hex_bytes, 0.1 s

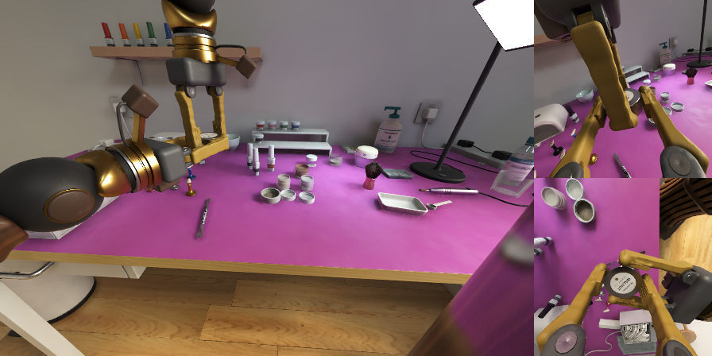R -110 91 335, 0 100 0, -46 0 -89, 50. L -111 98 333, 46 0 89, 89 0 -46, 49. Camera 283, 1 47 88, 100 -1 0

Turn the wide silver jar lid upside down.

8008008008008008008F58008008008008008003E1
